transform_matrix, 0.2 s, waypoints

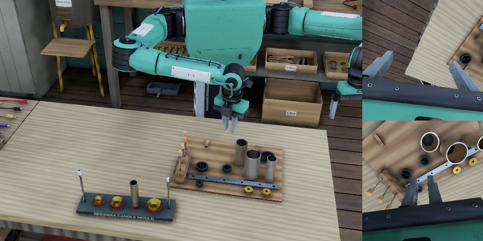R 578 -45 982, -1 0 -100, 60 80 -1, 19. L 622 356 1048, 0 0 -100, 0 -100 0, 110. Camera 1808 -307 1923, -81 6 -59, 8 100 -1
right matrix: -0.799 0.601 -0.009 0.578 0.601 0.799 -0.001 -0.045 0.006 -0.006 -1.000 0.982; gripper: 0.019
left matrix: 1.000 0.000 -0.003 0.622 0.000 -1.000 0.000 0.356 -0.003 0.000 -1.000 1.048; gripper: 0.110

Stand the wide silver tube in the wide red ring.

right matrix: -0.825 0.565 -0.009 0.570 0.566 0.825 -0.002 -0.025 0.007 -0.007 -1.000 0.970; gripper: 0.059
left matrix: 1.000 0.000 -0.003 0.622 0.000 -1.000 -0.001 0.356 -0.003 0.001 -1.000 1.048
